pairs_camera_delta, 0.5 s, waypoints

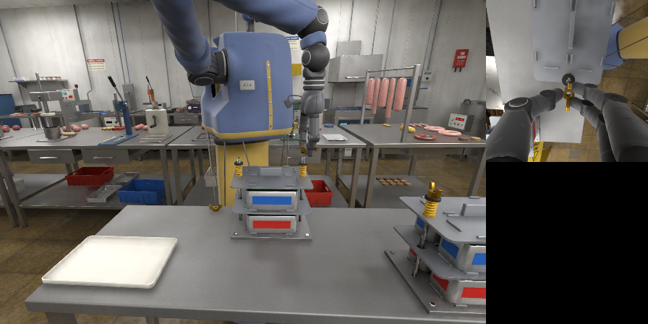R 210 -44 773, 2 95 32, 7 -32 95, 11, tips 0 -18 176, 15 16 177, -15 15 178. Base. Camera 485, -2 -95 -31

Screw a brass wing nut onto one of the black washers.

position x=-15 y=+6 z=+3 rotation rx=+0.0 ry=+0.0 rz=-0.1 grip=-11 thumb thumb_x=+0 thumb_y=+7 thumb_z=-2 index index_x=+0 index_y=-4 index_z=-2 middle middle_x=+0 middle_y=-5 middle_z=-2 | base forward=+0 left=+0 turn_left=+0.0
